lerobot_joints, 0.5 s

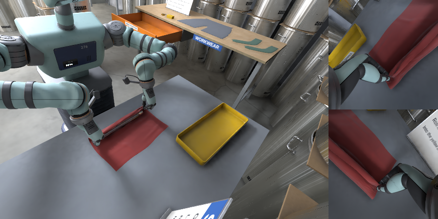R joints 110 64 -86 106 -120 86 -140, 552 -139 38, -35 -2 -93, 93 6 -35, 0, tips 11 32 105, 14 42 105, 4 41 105. L joints 87 53 -54 109 112 -120 115, 532 112 38, -36 -2 -93, -93 -5 36, 0, tips 12 -33 105, 15 -43 105, 3 -39 105. Torso joints 110. Base. Camera 928 -228 550, -45 55 -70, 69 72 12
{"right_j1.pos": 110.1, "right_j2.pos": 63.6, "right_j3.pos": -86.1, "right_j4.pos": 106.2, "right_j5.pos": -119.9, "right_j6.pos": 86.0, "right_j7.pos": -140.0, "right_grip.pos": 0, "right_thumb_x.pos": 10.7, "right_thumb_y.pos": 32.3, "right_thumb_z.pos": 105.0, "right_index_x.pos": 14.4, "right_index_y.pos": 42.1, "right_index_z.pos": 105.3, "right_middle_x.pos": 3.6, "right_middle_y.pos": 41.0, "right_middle_z.pos": 105.4, "left_j1.pos": 87.5, "left_j2.pos": 53.0, "left_j3.pos": -53.9, "left_j4.pos": 109.0, "left_j5.pos": 111.7, "left_j6.pos": -120.3, "left_j7.pos": 114.8, "left_grip.pos": 0, "left_thumb_x.pos": 11.8, "left_thumb_y.pos": -32.7, "left_thumb_z.pos": 105.4, "left_index_x.pos": 14.5, "left_index_y.pos": -42.6, "left_index_z.pos": 105.3, "left_middle_x.pos": 3.4, "left_middle_y.pos": -38.5, "left_middle_z.pos": 105.3, "t1.pos": 110.3, "forward.pos": 0.0, "left.pos": 0.0, "turn_left.pos": 0.0}

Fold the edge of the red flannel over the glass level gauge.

{"right_j1.pos": 110.0, "right_j2.pos": 62.0, "right_j3.pos": -86.6, "right_j4.pos": 102.9, "right_j5.pos": -118.2, "right_j6.pos": 86.8, "right_j7.pos": -142.6, "right_grip.pos": 1, "right_thumb_x.pos": 13.8, "right_thumb_y.pos": 49.0, "right_thumb_z.pos": 98.3, "right_index_x.pos": 16.0, "right_index_y.pos": 30.3, "right_index_z.pos": 100.5, "right_middle_x.pos": 3.4, "right_middle_y.pos": 36.3, "right_middle_z.pos": 102.5, "left_j1.pos": 87.6, "left_j2.pos": 52.2, "left_j3.pos": -54.3, "left_j4.pos": 106.5, "left_j5.pos": 112.7, "left_j6.pos": -120.4, "left_j7.pos": 113.4, "left_grip.pos": 0, "left_thumb_x.pos": 14.3, "left_thumb_y.pos": -50.5, "left_thumb_z.pos": 98.6, "left_index_x.pos": 16.9, "left_index_y.pos": -30.9, "left_index_z.pos": 101.1, "left_middle_x.pos": 3.8, "left_middle_y.pos": -35.2, "left_middle_z.pos": 103.2, "t1.pos": 110.3, "forward.pos": 0.1, "left.pos": -0.1, "turn_left.pos": 0.0}
